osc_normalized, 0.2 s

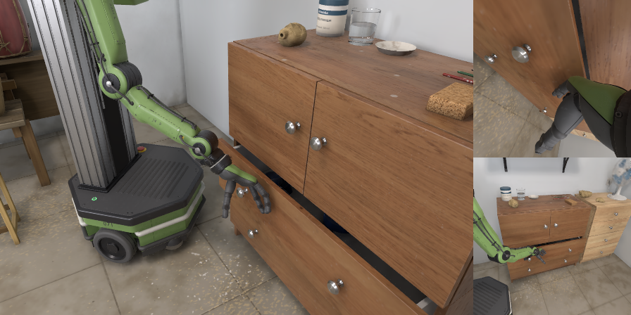R 518 -301 104, 25 -57 -79, 84 54 -12, 96, tips 15 -12 123, 21 104 125, 5 108 125, -12 107 122. Camera 683 -1045 759, -21 82 -53, 97 25 0

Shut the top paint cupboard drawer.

[0.099, 0.102, -0.003, 0.034, 0.030, -0.002, -1.00, 0.000, 0.000, 0.000, 0.000, 0.000, 0.000, 0.000, 0.000, 0.000, 0.000, 0.000, 0.000]
